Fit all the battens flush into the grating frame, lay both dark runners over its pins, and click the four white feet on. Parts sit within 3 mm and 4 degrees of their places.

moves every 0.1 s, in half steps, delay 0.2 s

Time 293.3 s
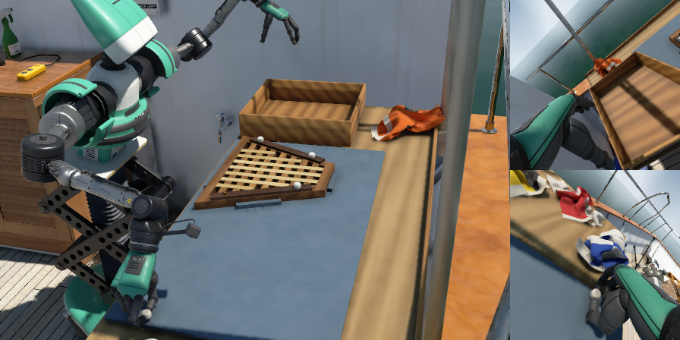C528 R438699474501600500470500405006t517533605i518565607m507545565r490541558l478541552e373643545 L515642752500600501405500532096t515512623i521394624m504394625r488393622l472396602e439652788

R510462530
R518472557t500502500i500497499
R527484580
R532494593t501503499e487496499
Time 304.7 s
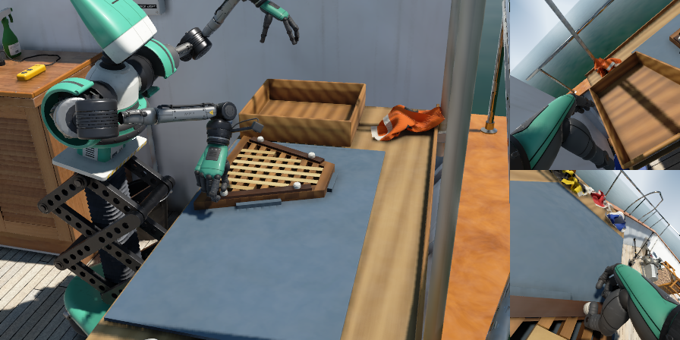C528 R470692575501600501470501405015t517526606i517569608m507544574r490540566l479539559e404627558 L515642752500600501405500532096t515512623i521394624m504394625r488393622l472396602e439652788

R508494527t501496503
R508502529t501498501
R506510519t500501498
R504516507t499503497
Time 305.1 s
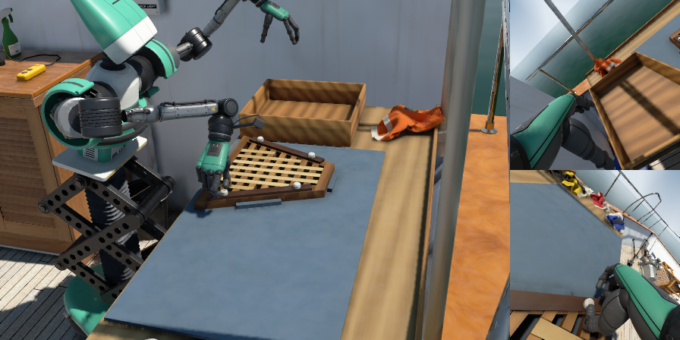C528 R471691579500600500470500405020t518522610i517569608m507544574r490540566l479539559e407627560 L515642752500600501405500532096t515512623i521394624m504394625r488393622l472396602e439651788

R500518502t499503497
R498516500
hold
hold
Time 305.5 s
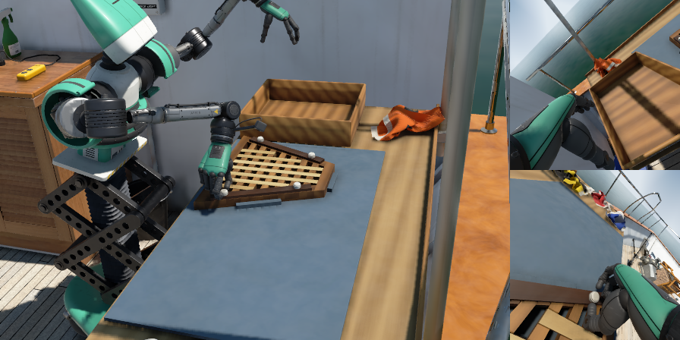C528 R471695580500600500470500405017t517525607i517569608m507544574r490540566l479539559e409628561 L515642752500600501405500532096t515512623i521394624m504394625r488393622l472396602e439651788

hold
Rt500504500i500495500
hold
Ri500495500
Rt500503500i500495500
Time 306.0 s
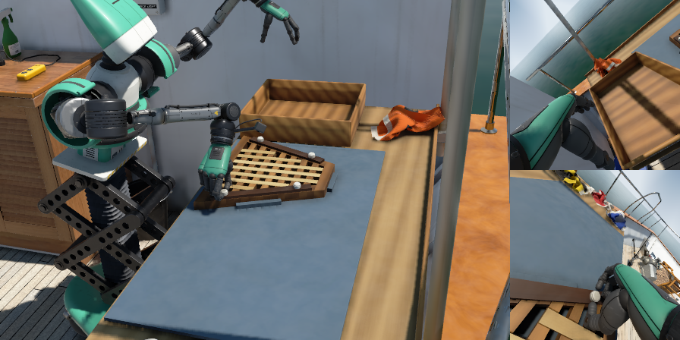C528 R471695580500600500470500405012t517528607i517565608m507544574r490540566l479539559e409628561 L515642752500600501405500532096t515512623i521394624m504394625r488393622l472396602e439651788

Ri500495500
R500500500t500499499i500499499
Rt500501498i500498498m500500498r500500499l500500499
Rm500500497r500500497l501500497
Rt501504499i501496499m500500497
